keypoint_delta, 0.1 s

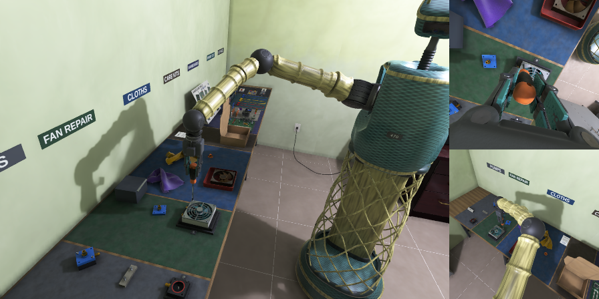R -100 623 938, 0 100 0, 99 0 -16, 31. Base. Camera 858, 3 48 88, 100 -6 0

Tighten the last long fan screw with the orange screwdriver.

R499505499534500503466499495 B500500500
